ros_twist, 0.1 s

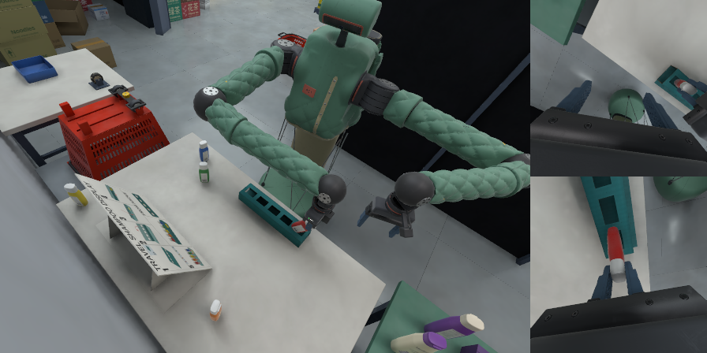R 686 268 131, 1 0 -100, -99 14 -1, 22. L 631 447 222, 0 0 -100, 24 -97 0, 92. Base. Camera 1188 277 891, -59 -26 -76, -53 84 12

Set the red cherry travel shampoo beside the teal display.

right_twist: {linear: {x: 0.008, y: 0.001, z: -0.075}, angular: {x: 0.00, y: 0.00, z: 0.00}}
right_gripper: {position: 0.017}
left_twist: {linear: {x: 0.011, y: 0.001, z: -0.008}, angular: {x: 0.00, y: 0.00, z: 0.00}}
left_gripper: {position: 0.092}
cmd_vel: {linear: {x: 0.000, y: 0.000}, angular: {z: 0.00}}
